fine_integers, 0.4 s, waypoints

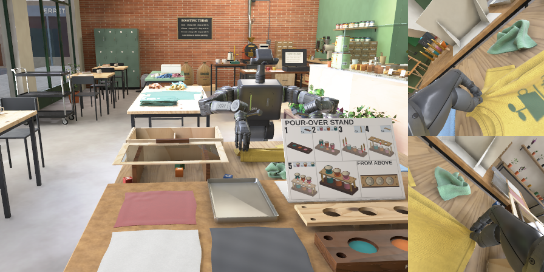R 731 -181 872, 7 1 -100, 100 4 7, 0, tips 15 38 125, 21 51 126, 5 50 126, -12 47 122, -28 49 109. L 719 174 872, 8 0 -100, -100 -4 -8, 0, tips 16 -37 124, 21 -50 126, 9 -51 126, -12 -47 122, -27 -49 109. Base. Camera 2424 -431 1391, -97 2 -26, 2 100 0
73112,-18130,87211,21442,22292,872,0,1517,3751,12450,2104,5102,12585,492,5038,12623,-1247,4707,12201,-2759,4930,10932,71880,17429,87155,-22254,21382,-852,0,1569,-3670,12430,2130,-5023,12564,859,-5077,12577,-1246,-4691,12206,-2712,-4865,10942,0,0,0

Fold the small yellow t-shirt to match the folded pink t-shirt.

73722,-18094,91646,21078,21872,1760,0,2170,8034,9916,1832,2457,11182,499,3666,11864,-1245,4774,12197,-2749,4927,10933,72503,17430,91592,-21735,20892,-1683,49,2155,-7827,10008,1819,-2522,11253,506,-3913,11833,-1242,-4669,12198,-2703,-4861,10942,16,-6,0
